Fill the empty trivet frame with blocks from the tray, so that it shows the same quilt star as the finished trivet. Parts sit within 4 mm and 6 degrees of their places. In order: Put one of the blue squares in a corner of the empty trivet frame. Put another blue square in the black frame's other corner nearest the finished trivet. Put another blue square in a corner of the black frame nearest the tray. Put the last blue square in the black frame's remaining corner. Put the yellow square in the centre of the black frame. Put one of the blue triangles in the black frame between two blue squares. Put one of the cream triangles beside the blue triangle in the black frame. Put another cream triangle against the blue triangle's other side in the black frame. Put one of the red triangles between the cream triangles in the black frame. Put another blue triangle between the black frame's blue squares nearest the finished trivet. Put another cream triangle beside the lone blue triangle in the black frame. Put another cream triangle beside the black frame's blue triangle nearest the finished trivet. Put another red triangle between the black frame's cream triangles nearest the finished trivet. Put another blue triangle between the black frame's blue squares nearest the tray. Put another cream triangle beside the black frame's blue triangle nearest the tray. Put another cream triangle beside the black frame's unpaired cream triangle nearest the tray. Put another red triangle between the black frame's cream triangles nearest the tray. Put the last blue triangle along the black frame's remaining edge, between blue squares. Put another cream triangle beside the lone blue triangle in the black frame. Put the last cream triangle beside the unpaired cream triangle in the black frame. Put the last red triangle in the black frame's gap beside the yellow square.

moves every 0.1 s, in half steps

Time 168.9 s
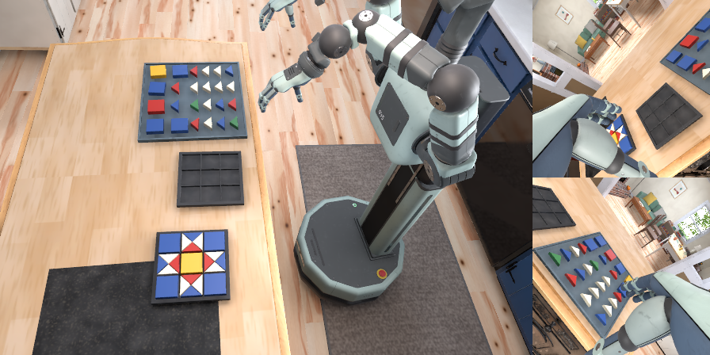C555 R523686526501600501402501479080t513490603i518589604m503590605r489590602e581624482 L521672427501600500598499521081t513510603i518411604m503411605r489410602e600623391

R504500498 L504502498
R504496498 L504498498
R504482498e494484506 L506484496e492484510
R506466498e492466506 L508466496e492468510
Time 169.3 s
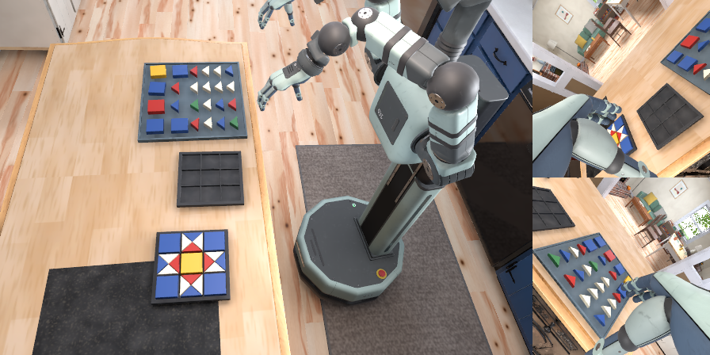C555 R522684526501600500402501479080t513490603i518589604m503590605r489590602e581623482 L520671427501600500598499521081t513510603i518411604m503411605r489410602e600622391

R506452498e494456508 L506452498e492458512
R506448498e496456508 L506450498e495458516
R504452498e494458508 L504454498e493460516
R502460498e492458508 L502460498e492460512
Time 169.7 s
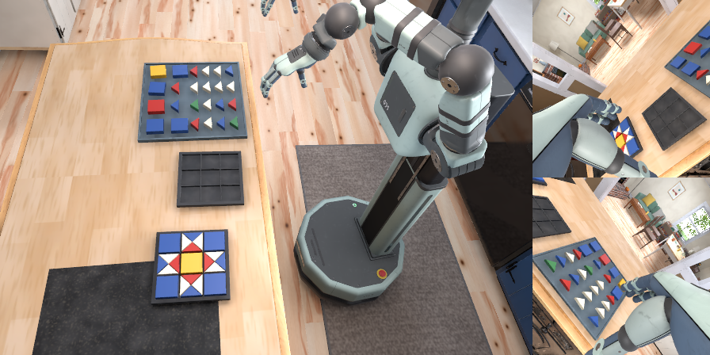C555 R523673526501600501402501479080t513490603i518589604m503590605r489590602e582613482 L521660427501600500598499521081t513510603i518411604m503411605r489410602e600613392

R500464498e492458508 L500464498e490460510
R500464498e492458506 L502464498e492460510
R504468498e490460506 L504470498e490462506
R506482498e488472504 L506484498e490474504
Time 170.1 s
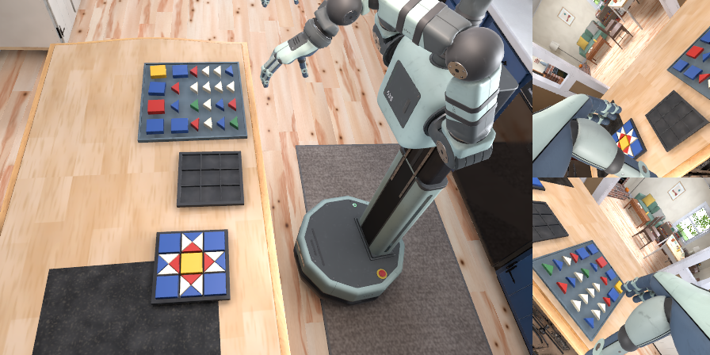C555 R523665526501600500402501479080t513490603i518589604m503590605r489590602e581605482 L521652427501600500598499521081t513510603i518411604m503411605r489410602e600604391

hold
L504502498
hold
hold
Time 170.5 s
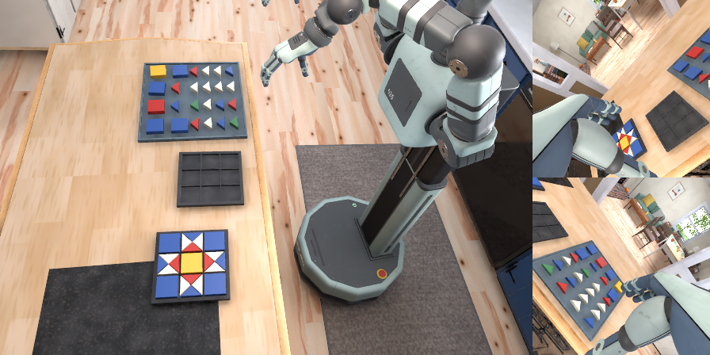C555 R523665526501600500402501479080t513490603i518589604m503590605r489590602e581603482 L521652427501600500598499521081t513510603i518411604m503411605r489410602e600602391

hold
B504500505
B512499517
B524499532
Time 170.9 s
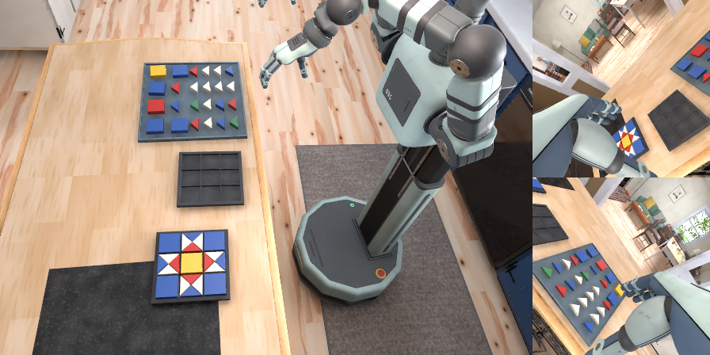C555 R518665523501600500403501476080t513490603i518589604m503590605r489590602e579603480 L519651425501600499597499524081t513510603i518411604m503411605r489410602e599602390

R498500492 B535499546
B544499557
B548499564
B550500568
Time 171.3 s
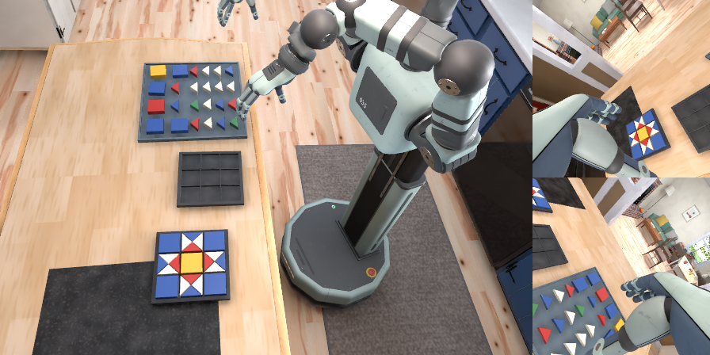C555 R488665495501600501408501460080t513490603i518589604m503590605r489590602e561603466 L506652398501600500592499540081t513510603i518411604m503411605r489410602e595602379

B548500567
B544500559
B536499548
B527499536
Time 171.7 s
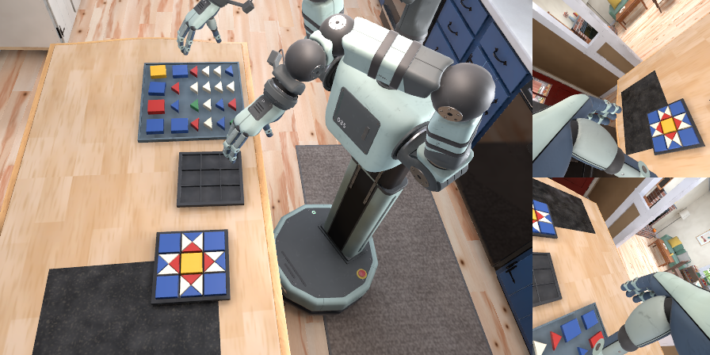C555 R467665467501600500416501445080t513490603i518589604m503590605r489590602e541602451 L500651375501600500584499554081t513510603i518411604m503411605r489410602e592600372

B515498521
hold
L508504498
hold
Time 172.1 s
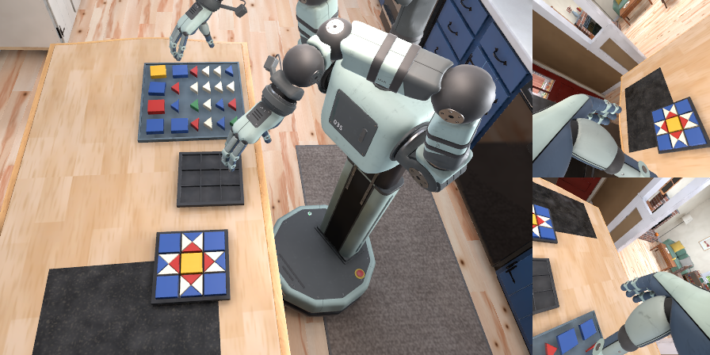C555 R465665463500600500418501443080t513490603i518589604m503590605r489590602e538602447 L500651372501600500583499557081t513510603i518411604m503411605r489410602e591601370

hold
hold
hold
hold
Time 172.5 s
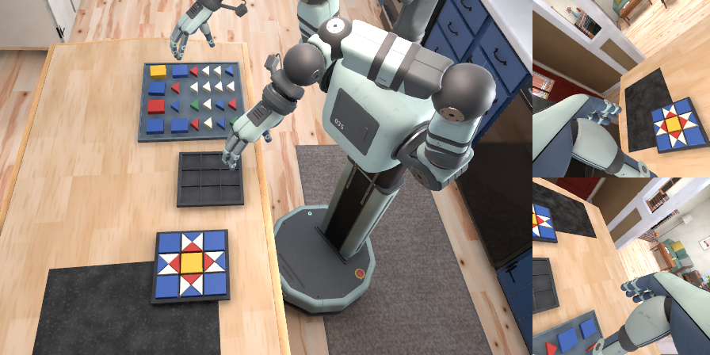C555 R464665464501600500418501443080t513490603i518589604m503590605r489590602e537602447 L500652372501600500583499556081t513510603i518411604m503411605r489410602e590601369

hold
hold
hold
R506502500500500500500 L508502502
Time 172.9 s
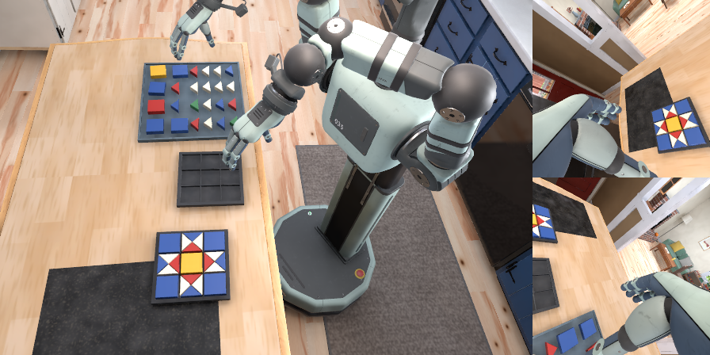C555 R465665464500600500418501443080t513490603i518589604m503590605r489590602e537602447 L500651372501600500583500556081t513510603i518411604m503411605r489410602e590601369

L506504500500500500500
Ri501500500r500487501
Ri502500500m501500500r500463494 L504504500
Rm502500500r502448471
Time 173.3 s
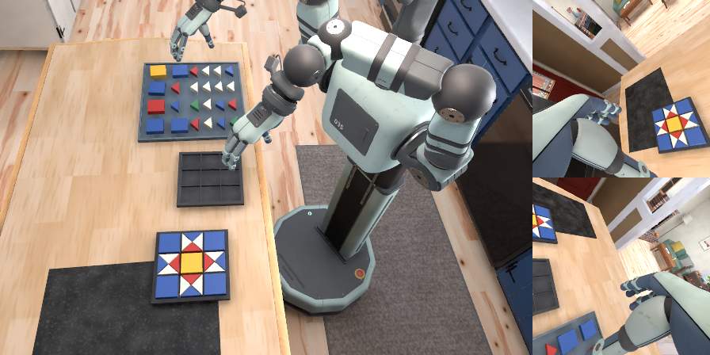C555 R464665463501600500418501443080t513490603i519589604m504590605r489563600e537602447 L500652371501600500583500556081t513510603i518411604m503411605r489410602e590601369

Rr502459456
Rr502483464
R506500504r501496483
Rr500499494
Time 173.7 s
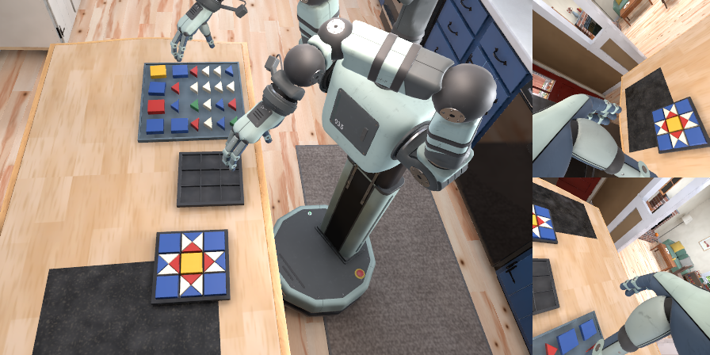C555 R465665463501600500418501443080t513489603i520589604m505590605r492534559e537602447 L500652371501600499583500556081t513510603i518411604m503411605r489410602e590601369

Rt500501500i500496501m500499500r500500496
Rt500504501i500493501m500496500 L506502500
R502502504t500507501i500493501m500492500e478508497 L510502498
R494512506500504500500t500508501i500495500m500495500e476506501 L518502487
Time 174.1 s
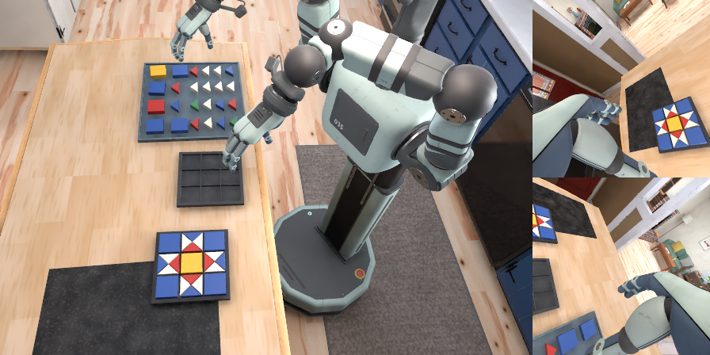C555 R464665463501600500418501443078t513493604i520582605m505586605r491534556e538602448 L500652371501600500583500556081t513510603i518411604m503411605r489410602e591601369

R486524508500508500500t500506500i500497500m500495500e464510497 L525502475
R474544509500512500500t500503501i500499500m500499500e441522486 L535502459
R464564509500514500500t500513501i500494501m500492500r500500498 L542502444
R458580509502516500500t500501500i500499500m500498500r500500499 L548502434
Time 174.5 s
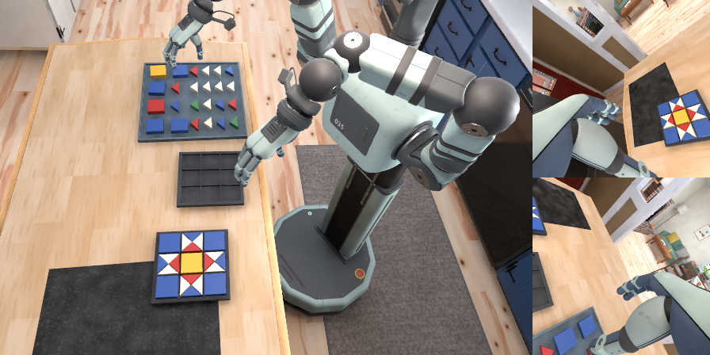C555 R457676465501600500413501451061t513504605i520577606m505579605r491534555e532603448 L507651361501600500583500556081t513510603i518411604m503411605r489410602e597601362

R454582512502516502500t500504500i500498500m500498500 L550502434
R454584514500516502500t500495499i500502499m500501500r500500501 L552502434
R457582516500518502500 L552500436
R457582516500518500500 L552500436
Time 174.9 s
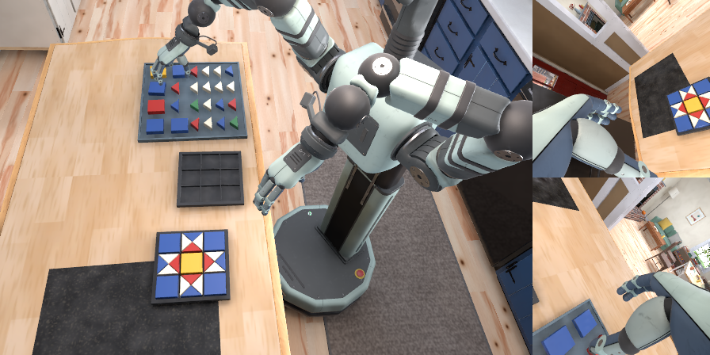C555 R446694467500600500407500462065t513501605i520578605m505579605r491534556e518610447 L517651347501600500583500556081t513510603i518411604m503411605r489410602e608603353

R456582514500518500500t500498500 L552500436
R454584514502516500500e421574481 L552502434
R454584514502516500500e425580481 L552502434
R454584512500516500500 L552502434
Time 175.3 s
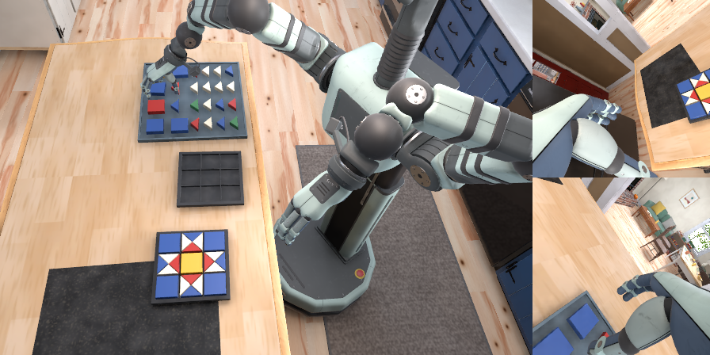C555 R436711469501600500403501474066t513499605i520579605m505579605r491534556e504620447 L527652332501600500583499556081t513510603i518411604m503411605r489410602e619607346

R454582512500518502500 L552500436e499526464
R460582513500516502500 L550500438
R466584513500514502500 L548500440
R476578511500510500500 L540500451
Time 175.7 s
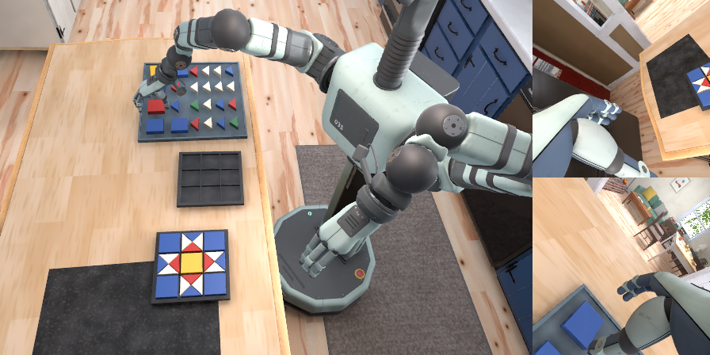C555 R427729470500600500401500485066t513499605i520579605m505579605r491534556e494633447 L536652318501600500583499556081t513510603i518411604m503411605r489410602e627612340

R486570506 L533500463
R494550506502502500500 L521500479
R500530504 L514500492
R504512504
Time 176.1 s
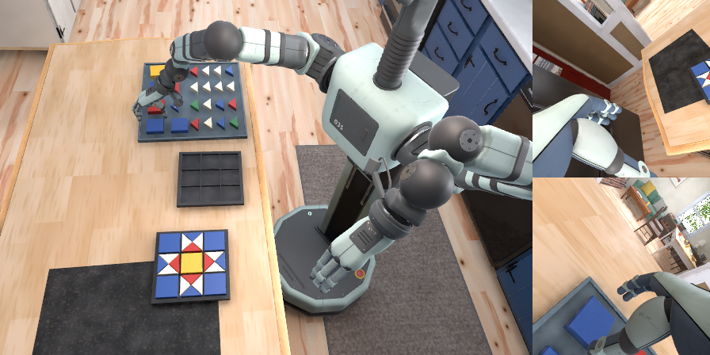C555 R425738471500600500401500487066t513499605i520579605m505579605r491534556e490641448 L540652314501600500583499556081t513510603i518411604m503411605r489410602e630614338

hold
R506500504
hold
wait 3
R506500504 L508498506
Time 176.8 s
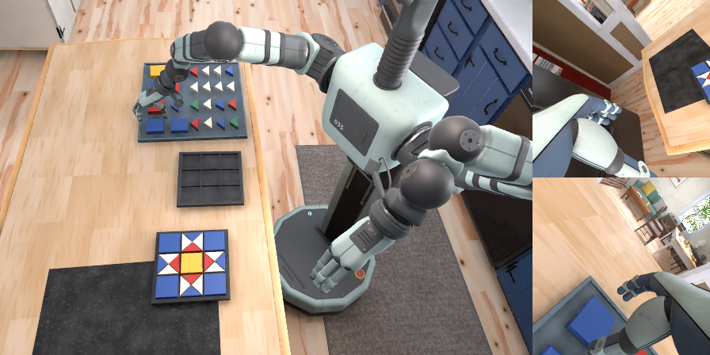C555 R425738471500600501401500487066t513499605i520579605m505579605r491534556e490641447 L540652314501600500583499556081t513510603i518411604m503411605r489410602e630614338

L510496508
R506502504
R506502504 L506492506
hold
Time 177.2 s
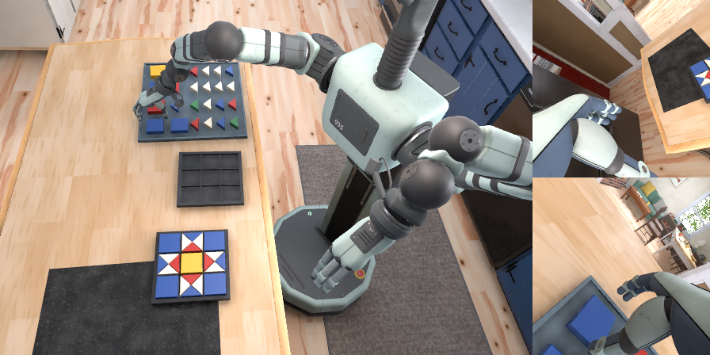C555 R425738471500600501401500487066t513499605i520579605m505579605r491534556e490641447 L540652314502600500583498556081t513510603i518411604m503411605r489410602e630615338

R504504504
R504518506498500500500
R504532508
R504536508
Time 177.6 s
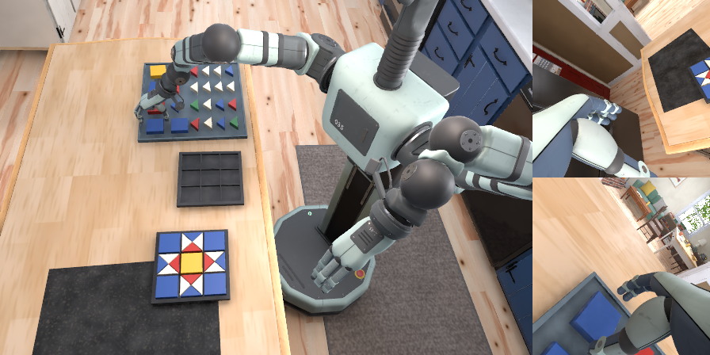C555 R425742471500600500401500487066t513499605i520579605m505579605r491534556e489644448 L540652314502600500583498556081t513510603i518411604m503411605r489410602e630615338

R504528506500498500500
R504522504
R506520502
R506518502e492538490
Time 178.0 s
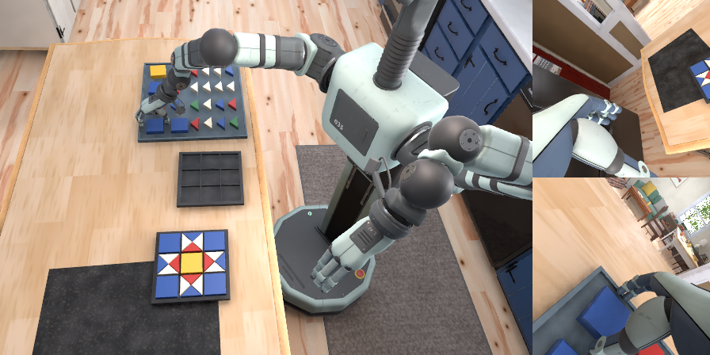C555 R425747472500600500401500486066t513499605i520579605m505579605r491534556e487647449 L540652314502600500583498556081t513510603i518411604m503411605r489410602e630614338

R504516502
R504510502
hold
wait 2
Rt500502500i500495500m500497500
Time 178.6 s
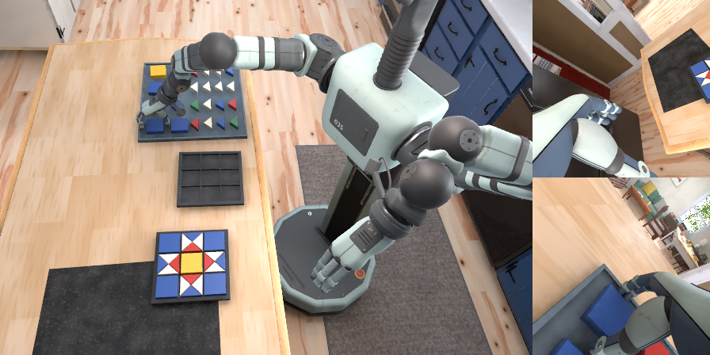C555 R425749472500600500401500486066t513499605i520579605m505579605r491534556e487649448 L540652314502600500583498556081t513510603i518411604m503411605r489410602e630615338

Rt500504500i500494500m500495500
Ri500494500m500495500
Rt500504500i500494500m500495500
Rt500504500i500494500m500495500
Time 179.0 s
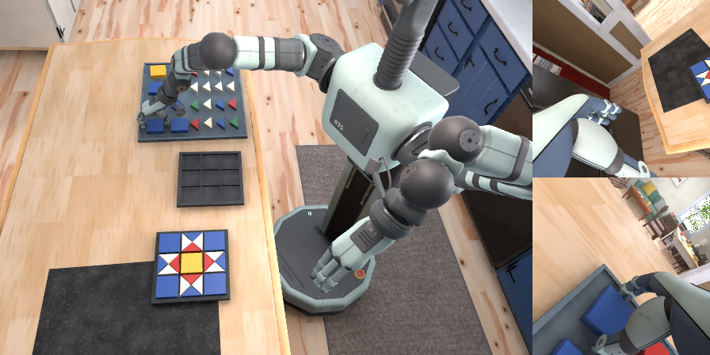C555 R425749472500600500401500486058t513503605i520572605m505574605r491534556e487649448 L540652314502600500583498556081t513510603i518411604m503411605r489410602e630615338

Rt500504500i500495500m500495500
Rt500499500i501500500m500495500
Rt500501500i500499500m500499500
Rt500506500i500497500m500499499r500500499
Rt500511500i499495500m500498499r500500497
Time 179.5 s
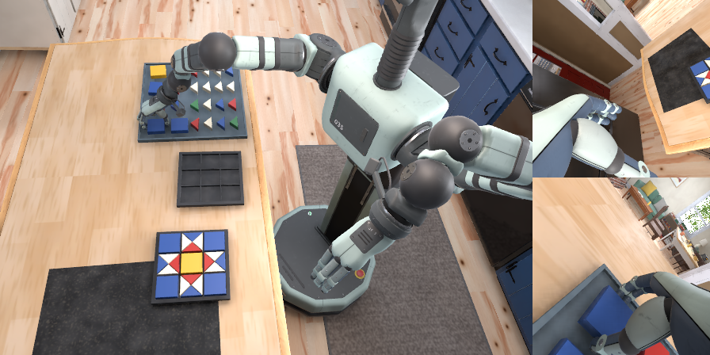C555 R425749472500600500401500486054t513503605i520570605m505570605r491534555e487649448 L540652314502600500583498556081t513510603i518411604m503411605r489410602e630615338

R504496504m500497499
R504490504i500495500m500496500
R506482504r500500498
R506474502r500500498
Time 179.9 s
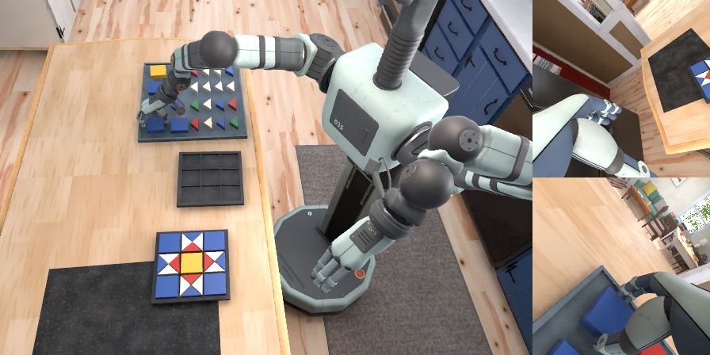C555 R425747472500600500401500486052t512505605i520569605m505570605r491534552e487648448 L540652314502600500583498556081t513510603i518411604m503411605r489410602e630615338

R508468496t501509500r500500498
R513470486500500500500
R525478467r500500498
R538490443
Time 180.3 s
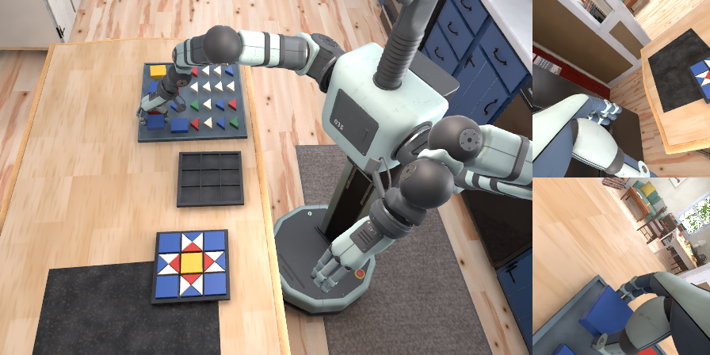C555 R427741468500600500401500487052t513505605i520569605m505570605r491534550e491642445 L540652314502600500583498556081t513510603i518411604m503411605r489410602e630615338

R549498422500502500500
R559500408r500501498e551508412
R563500400500502500500e561506412
R562502398500502498500e556490440
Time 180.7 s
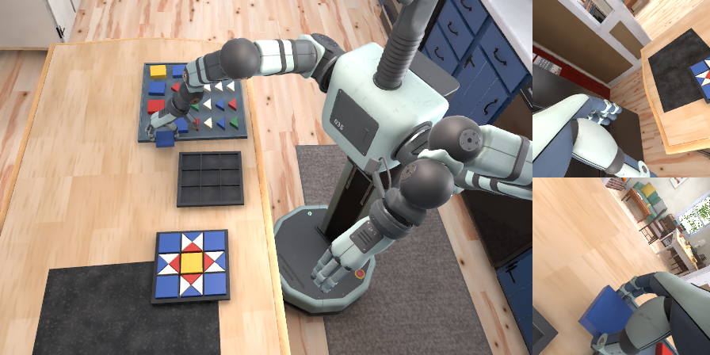C555 R436740451499600500401499488052t513505605i520569605m505570605r491535548e502639429 L540652314502600500583498556081t513510603i518411604m503411605r489410602e630614338

R563502400500502498500e543474472
R563502402500502500500r500501499e532472489
R561502400500502500500e524482493
R561502400500502500500e516494491
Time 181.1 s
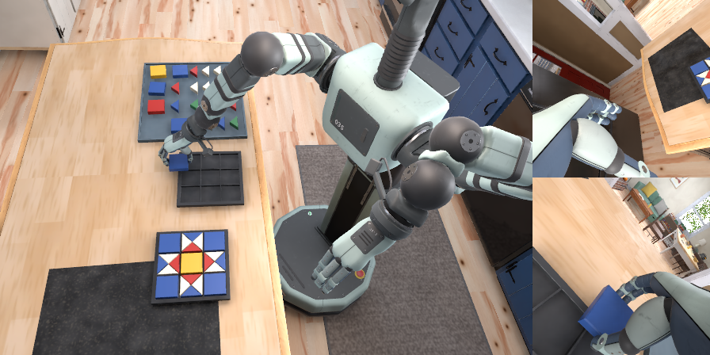C555 R451741426500600500401500490052t513505605i520569605m505570605r491536547e513630425 L540652314502600500583498556081t513510603i518411604m503411605r489410602e630614338

R555504408e504506492
R547506422500502500500e490516494
R536508443e480522497
R523510467e476528497
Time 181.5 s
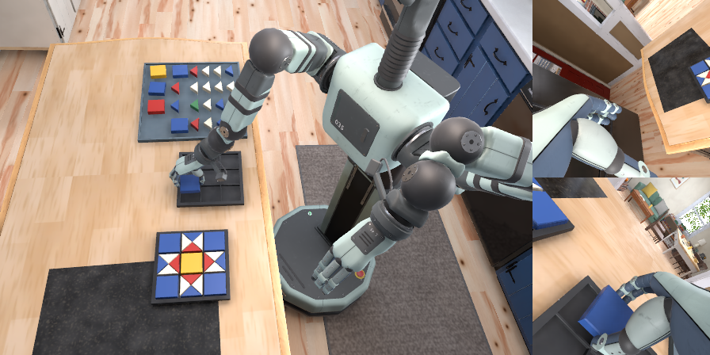C555 R460741409499600500400499491052t513505605i520569605m505570605r491536547e516628424 L540652313502600500583498556081t513510603i518411604m503411605r489410602e630614338

R513512486e472530499
R506508498e470528503
R502504502e470526503
hold
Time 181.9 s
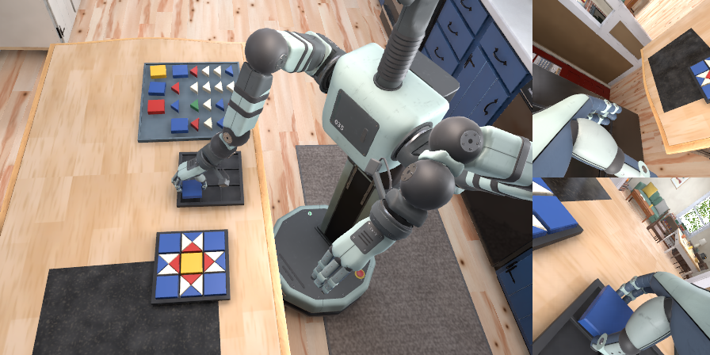C555 R461742407500600500400500491052t513505605i520569605m505570605r491536547e514629425 L540652314502600500583498556081t513510603i518411604m503411605r489410602e630614338

hold
hold
R498506500498504502500
R494512498496506502500e468536499
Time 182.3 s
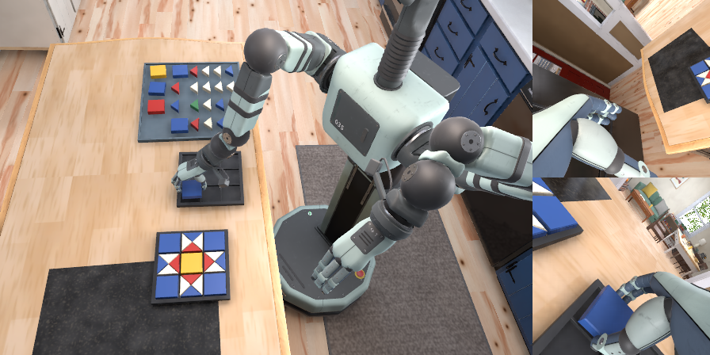C555 R461742407500600500400500491052t513505605i520569605m505570605r491536547e514629425 L540652314502600500583498556081t513510603i518411604m503411605r489410602e630614338

R496516500e462538503
R498516504e464538505
R502516504e472538499
R504514504e478536495
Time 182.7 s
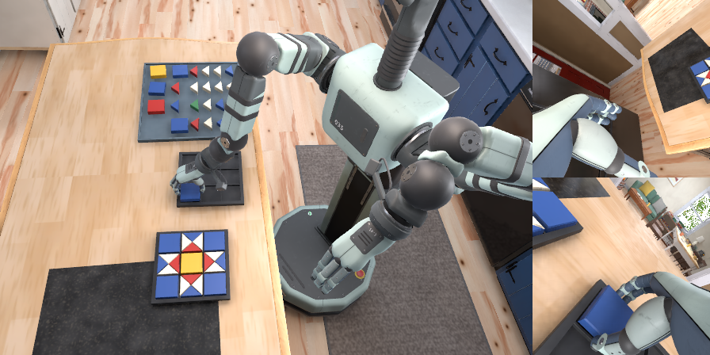C555 R460746406499600498400499494052t513505605i520569605m505570605r491536547e510632427 L540652314502600500583498556081t513510603i518411604m503411605r489410602e630615338

Re482532493
R504504504
hold
hold
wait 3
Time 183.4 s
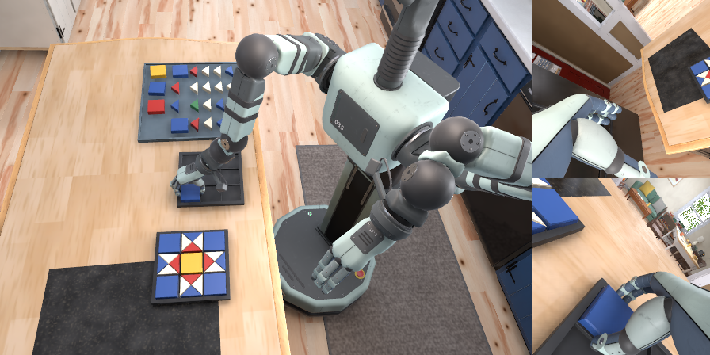C555 R460747406499600498400499494052t513505605i520569605m505570605r491536547e509633426 L540652314502600500583498556081t513510603i518411604m503411605r489410602e630615338

R502504504
hold
hold
hold
Rt501505500i500497500m500498500
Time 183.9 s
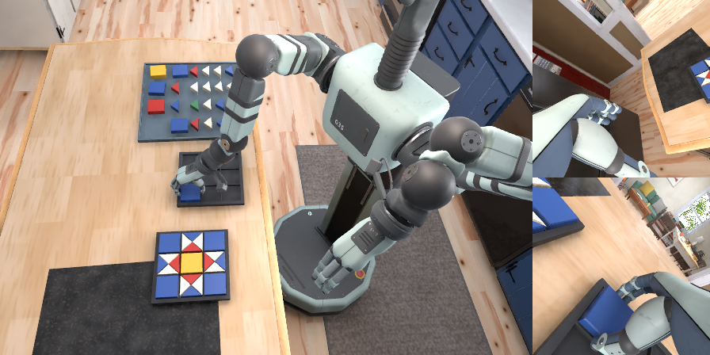C555 R460747406499600498400498493052t513505605i520569605m505570605r491536547e509633426 L540652314502600500583498556081t513510603i518411604m503411605r489410602e630614338

Rt500501500i500500501m500500501
Rt500499500i500501500m500501500
hold
Rt500499500i500501499m500502500
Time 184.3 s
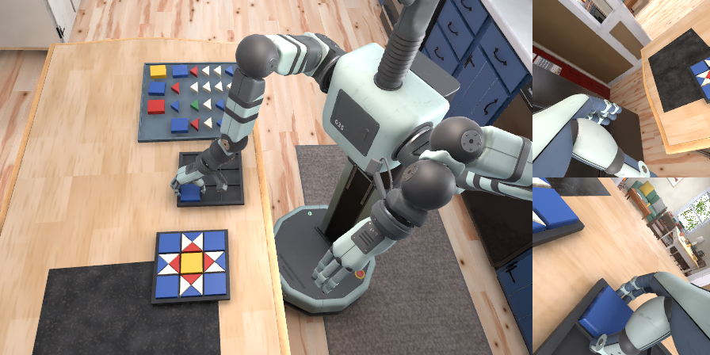C555 R460747406498600498400498493055t513503605i520570605m505570605r491536547e509633426 L540652314502600500583498556081t513510603i518411604m503411605r489410602e630614338

Rt500499500i500502500m500502500
Rt500495500i500505500m500507500
Ri500507500m500510500r500499504
Rt500497500m500510500r500498505
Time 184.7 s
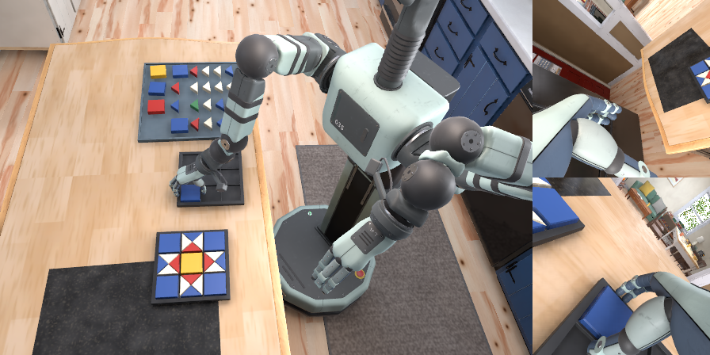C555 R460747406499600498400499493065t513499605i520576605m505577605r491535549e509633426 L540652314502600500583498556081t513510603i518411604m503411605r489410602e630614338

Rt500501500m500508500r500498506
R502498504m500501500r500499505
R504494504m500498500
R504488504m500496500r500500502
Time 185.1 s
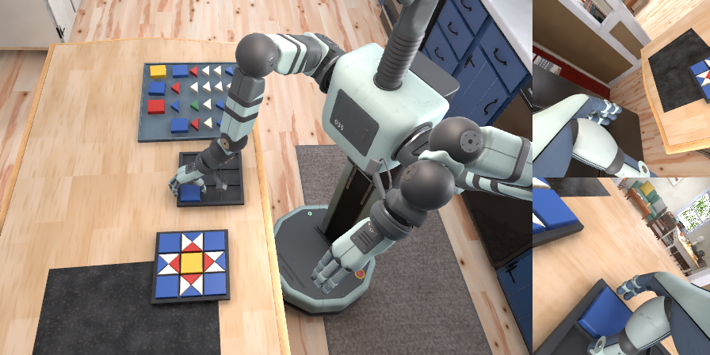C555 R460746406499600498400499494066t513500605i520578605m505580605r491534555e509632426 L540652314502600500583498556081t513510603i518411604m503411605r489410602e630614338

R504482504
R500482512
R495486522
R488492544500502500500
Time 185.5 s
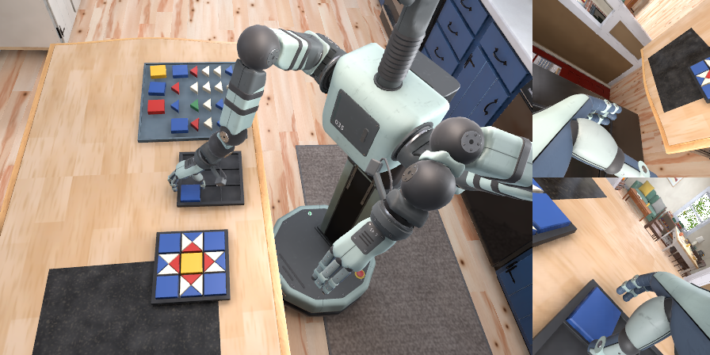C555 R459743409499600498400499494065t513500605i520578605m505578605r491534555e510629429 L540652314502600500583498556081t513510603i518411604m503411605r489410602e630614338

R478496569
R469500591
R464502607
R460502617500502500500
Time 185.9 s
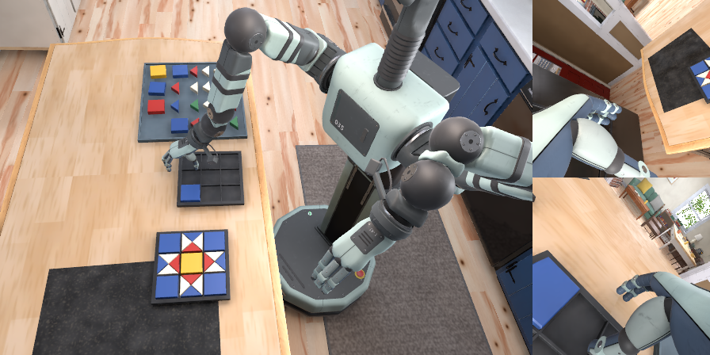C555 R452742428499600498400499494065t513500605i520578605m505578605r491534555e503627440 L540652314502600500583498556081t513510603i518411604m503411605r489410602e630614338

R460500619
R460500619
R460500619
R460500619502500500500
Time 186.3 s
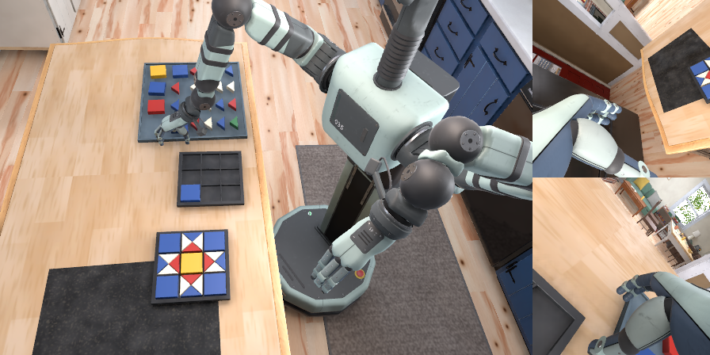C555 R443742453499600498400499495065t513500605i520578605m505578605r491534555e495626459 L540652314502600500583498556081t513510603i518411604m503411605r489410602e630615338

R460500619
R458500622502500500500
R458500622
R460500619
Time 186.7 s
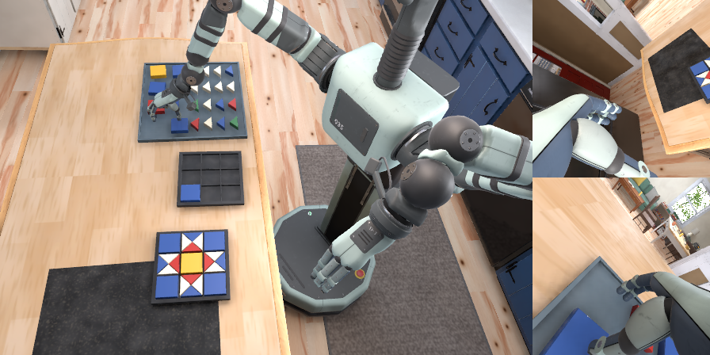C555 R434743477500600499400500496065t513500605i520578605m505578605r491534555e492629477 L540652314502600500583498556081t513510603i518411604m503411605r489410602e630614338

R462500619
R462498617502502500500
R462498619
R466498609
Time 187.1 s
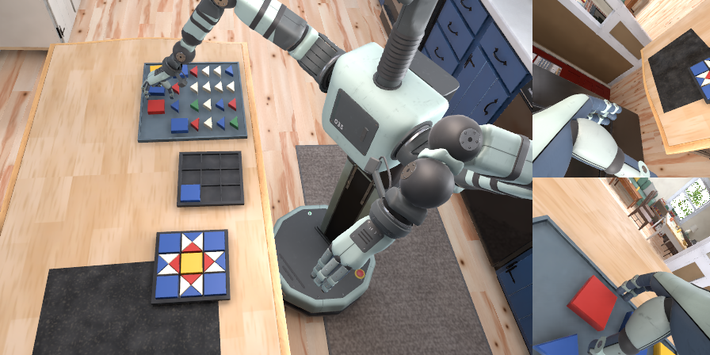C555 R425743502500600500400500497065t513500605i520578605m505578605r491534555e490635491 L540652314502600500583498556081t513510603i518411604m503411605r489410602e630614338

R469500599
R477502577
R486504553
R495504530
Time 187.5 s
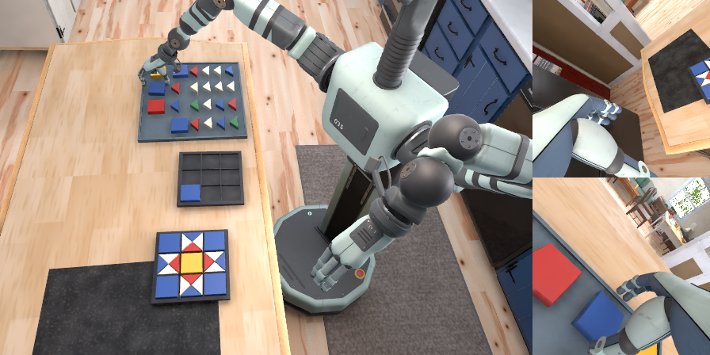C555 R420743516501600500400501497065t513500605i520578605m505578605r491534555e490642500 L540652314502600500583499556081t513510603i518411604m503411605r489410602e630614338

R500502510
hold
R506498500
hold
hold
